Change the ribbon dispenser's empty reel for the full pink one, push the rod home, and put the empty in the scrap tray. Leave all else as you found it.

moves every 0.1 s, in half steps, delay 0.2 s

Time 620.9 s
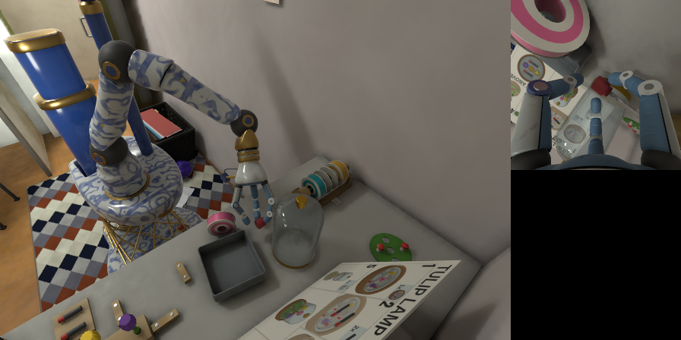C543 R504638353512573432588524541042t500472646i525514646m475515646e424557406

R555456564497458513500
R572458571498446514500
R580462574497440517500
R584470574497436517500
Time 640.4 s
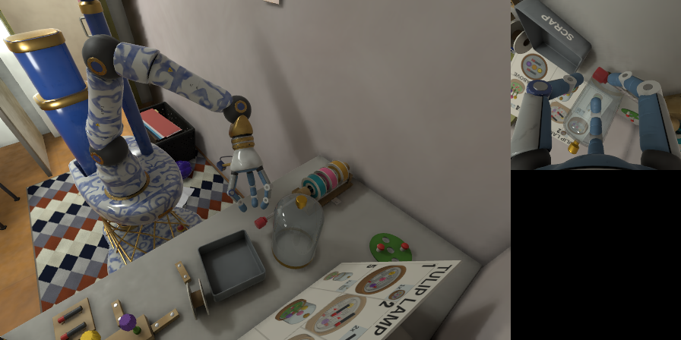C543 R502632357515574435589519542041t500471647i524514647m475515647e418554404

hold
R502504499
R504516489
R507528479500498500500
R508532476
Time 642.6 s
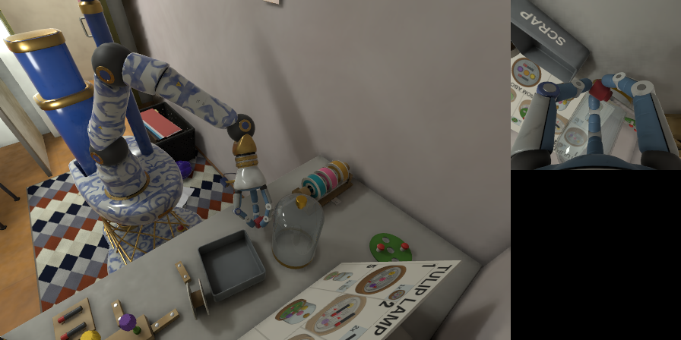C543 R504641350515574435589519542020t500486643i518507645m482507645e423557401

hold
R510496506496500506500
R522492513494500510500i487496494
R543494528
R556498539i487498495m512498495
R562500547m512499495
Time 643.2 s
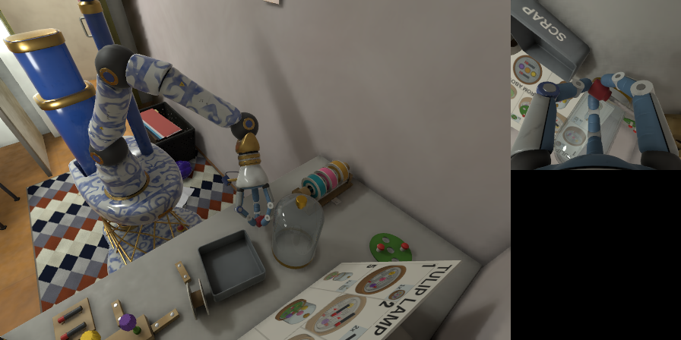C543 R506640351512574433588523541020t500485644i518506645m482506645e425559401

R563502549t500504498
R559502546i488499495
R555502542
R544502534
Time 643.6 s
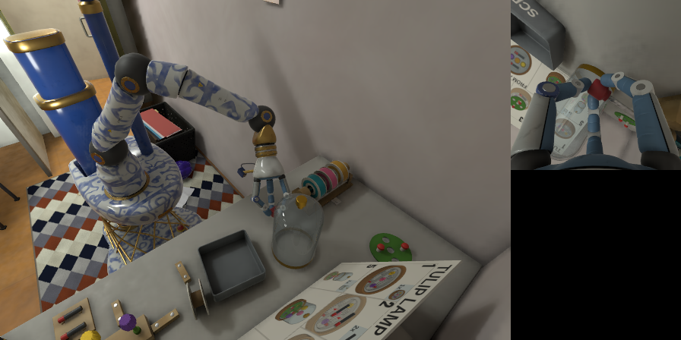C543 R517639359511573433588524541020t500484644i518506645m482505645e434564402

R534502528
R530502523
R530502523
R530502523
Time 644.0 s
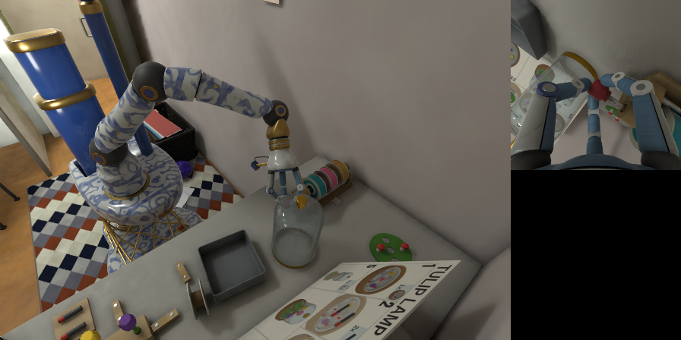C543 R526639366511573433588524541020t500485644i518506645m482506645e441570405

R526502521
R519502515i487501495
Ri487506496
Ri487509497m512498495
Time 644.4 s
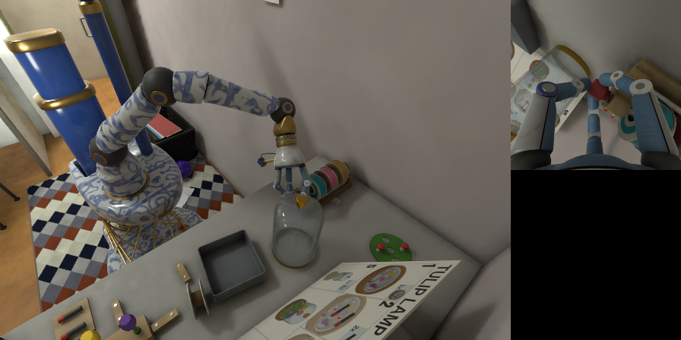C543 R530639369511573433588524541019t500484644i519501644m482505645e445574406

R509502509i486510498
Rt500503499i491505499m509498497
R506502508t500501500i497502500m503499499
R505502506t500499500i500501500m500501500
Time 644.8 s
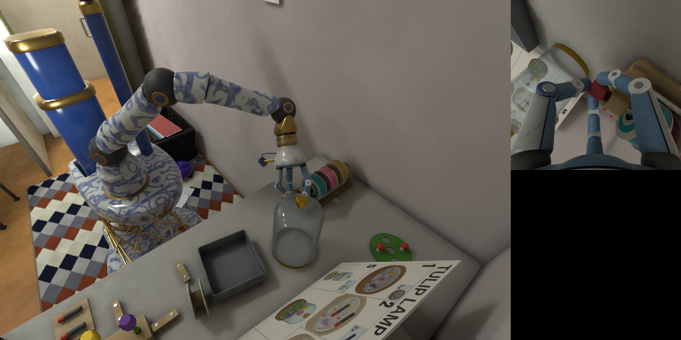C543 R531639369512573433587525542019t500484644i519499644m482505645e445574406

R503502505i501502500m499502500
R501502502t500499500i501503500m499502500
R498502501t500499499i502504500m499502499
R496500502t500494500i506508501m496505500
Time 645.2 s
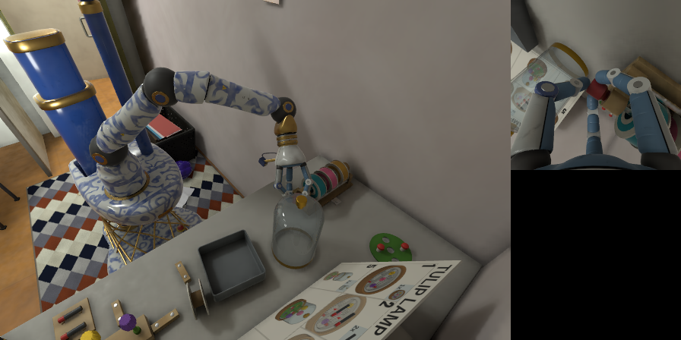C543 R531639370512573433588524542023t500482644i520497643m480505645e445574406

R495486512t500492501i507512502m495507500
R491472522t500493502i508513503m495507501
R484466521503496501500t500495502i506512503m498504501
R473468509505492502500t500494501i504515502m497503501
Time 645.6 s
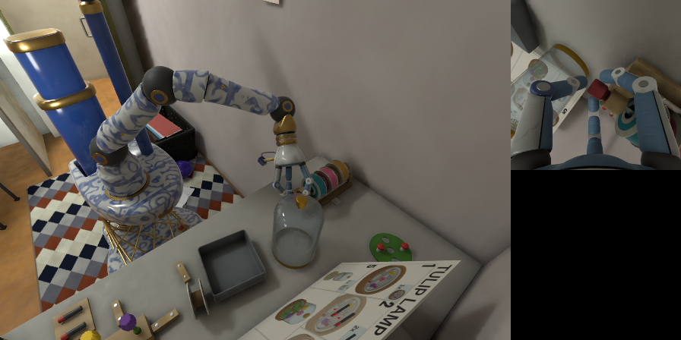C543 R531638371512573433588524542033t500476645i525503644m477510645e444572407

R453472483509486504500t500492501i502508501m495504501
R436478461513480509500i501502500
R419482437518472509500
R411484426522468509500
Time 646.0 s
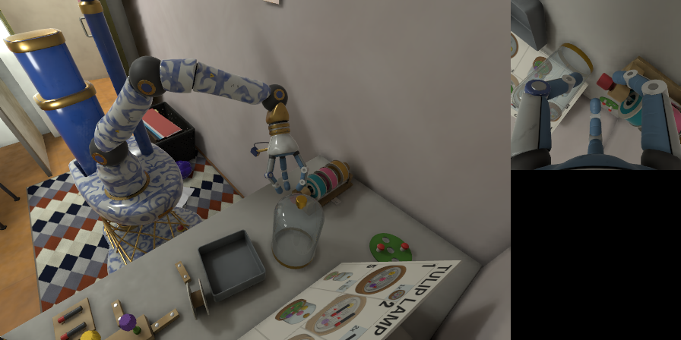C543 R525631372515576436585523548050t500469646i530519647m473515646e436565406

R408484419523468511500
R411486417521468512500
R415486411521468512500
R421486405521466512500
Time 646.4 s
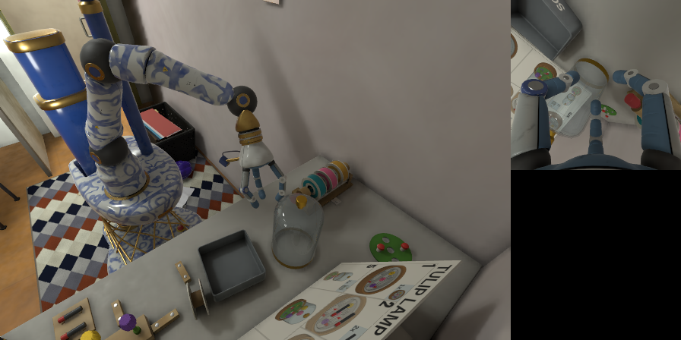C543 R507628358522585452571520568054t500465647i531518647m470517647e416554400

R428488402523466511500
R432488400523466511500
R436488395521466512500e486524424
R442490393521466512500
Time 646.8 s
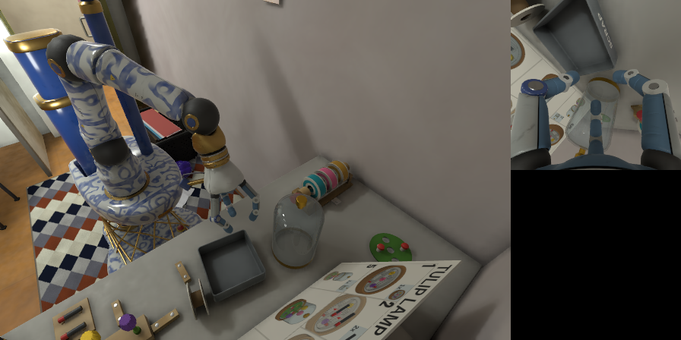C543 R491625339525593472551512585054t500465647i531518647m470517647e404551394

R444490389521468512500
R448492392521468510500
R454500409518472509500
R466512432513478507500
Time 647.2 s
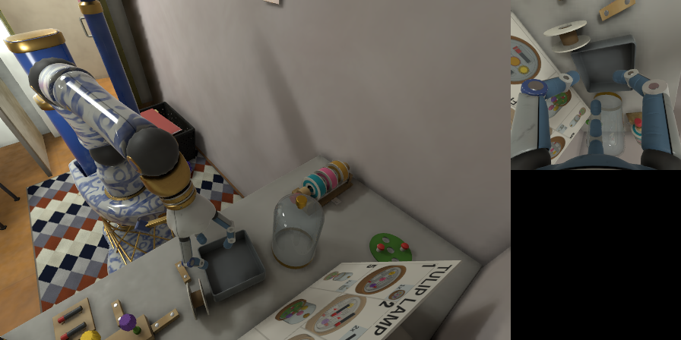C543 R478621318522597494528500596054t500465647i531518647m470517647e403559376

R482526460507488505500
R492536479504494503500
R497526495
hold
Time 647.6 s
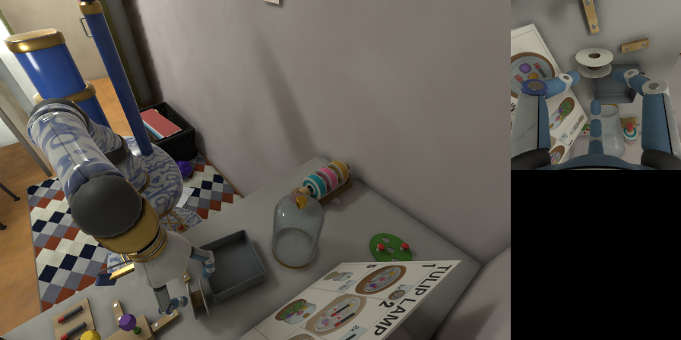C543 R471623303518598507513491599054t500465647i531518647m470517647e406571360

hold
hold
R498524501t500501500i499500500m501500500
R498544501i498499500
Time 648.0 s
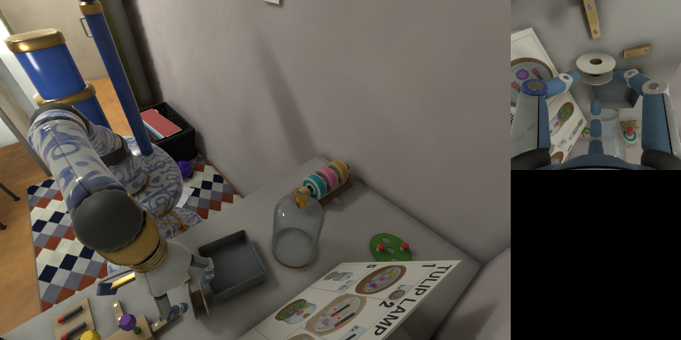C543 R470626302517598508512490599054t500465647i531518647m470517647e406572359

R497550499498502501500
R498542501
R498536501
R500530500
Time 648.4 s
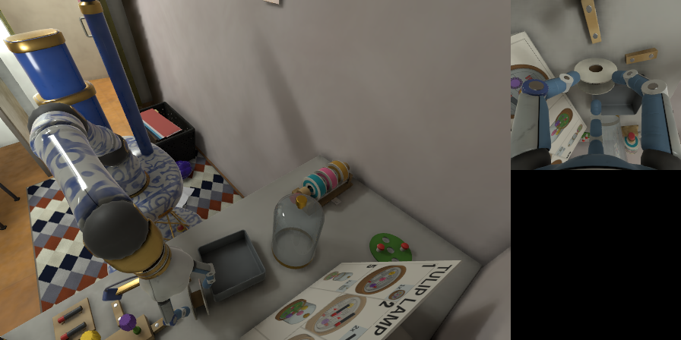C543 R470633302517598507512491599052t500466647i530517647m471517647e405571359

R500520500
hold
hold
Rt500503500i497498500m503498500
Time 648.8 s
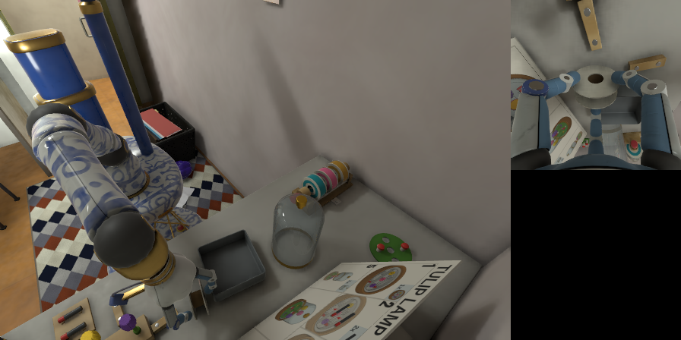C543 R470638302517598507513491599052t500466647i529517647m471517647e405572359

Rt500509500i492496500m507495500
Rt500512500i489494500m511494500
Rt500503499i496498499m504498499
Rt500504498i494496497m507496497
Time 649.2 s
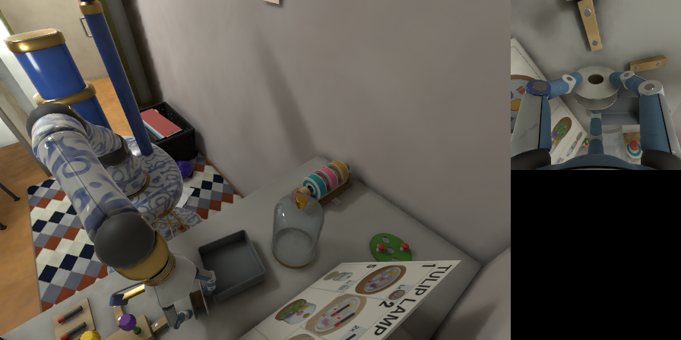C543 R470639302517598507513491599041t500472647i525514647m475515647e405572359

Rt500506496i490495495m511493494
Rt500507497
Rt500508498m512493496
Ri492499498m512493496
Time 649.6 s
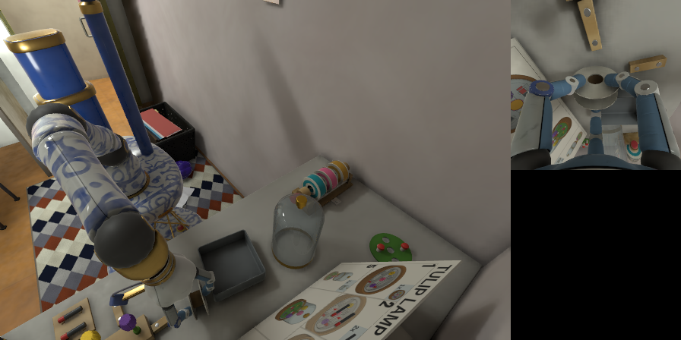C543 R470639302517598507513491599034t500476645i521510645m477514646e405572359

hold
Rt500505498i492500498m512492495
R498498501m511491495
R498480501i492501498
R500458500
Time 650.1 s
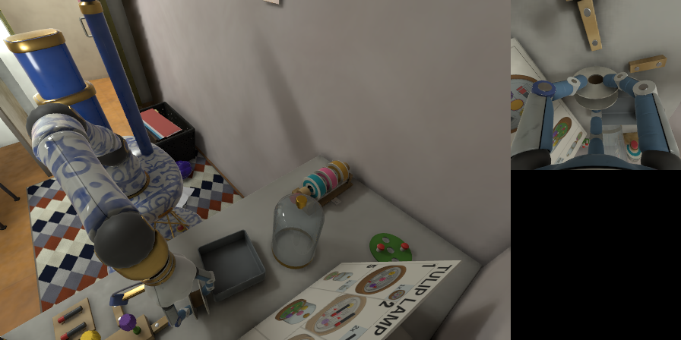C543 R470639302517598507513491599032t500477646i520509645m477514647e405572359

R504442503
R507436510500504500500
R517446525500510500500
R529460539502518499500
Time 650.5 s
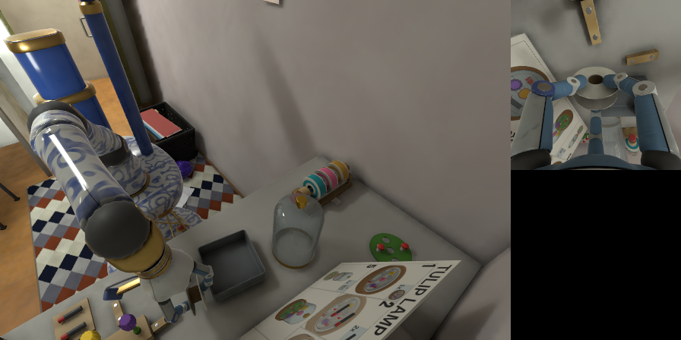C543 R470631303517598507513491599032t500477646i519509645m476514647e405571360

R544480561502528499500
R556494577500534500500i493502498
R558504580500534500500
R550508569501530497500
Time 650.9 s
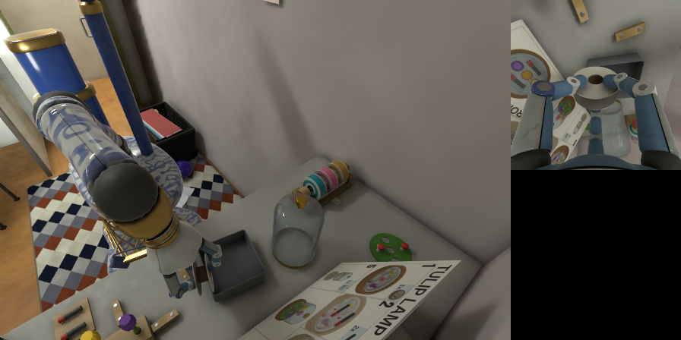C543 R476622310518598505526491596032t500477646i519509645m476514647e407567365

R531514545501520497500
R515520521500510500500
R505518506
hold
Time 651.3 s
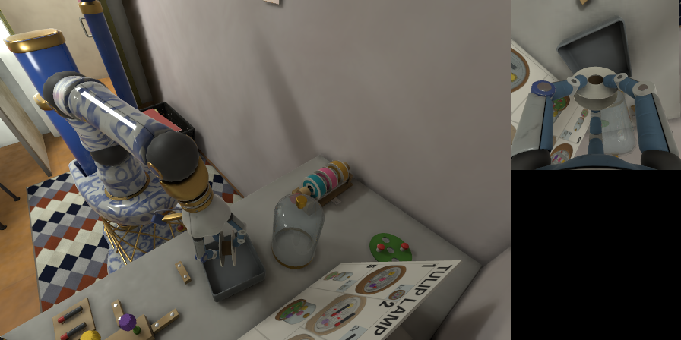C543 R486623324519598501545491589032t500477646i519510645m476514647e410562374

hold
hold
R497524499501500502500i493503498m512491495
R496544497500500504500
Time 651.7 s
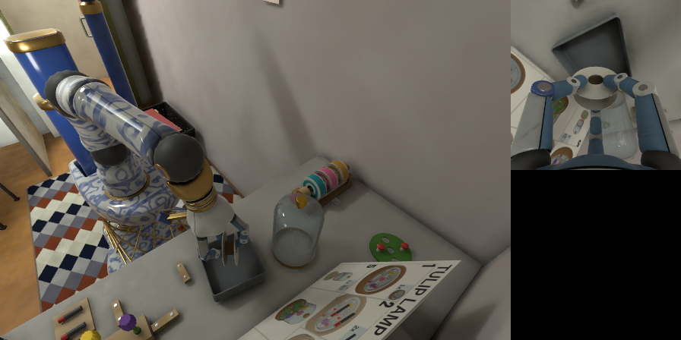C543 R487625325519598500547491588032t500477646i519510645m476514647e410562374

R496550497500500504500
R497544499500500504500
R497536499
R498532501t500504499i496501499m509493496
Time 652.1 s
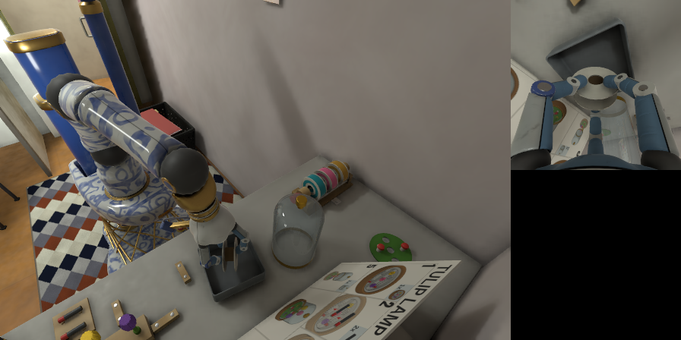C543 R486632325516599501547492588032t500477646i518510645m475513647e411563373

R497518499t500501500i499501500m503498499
Rt500499500i501500500m499500500
Rt500499500i501501500m499500500
Rt500498500i502501500m499501500
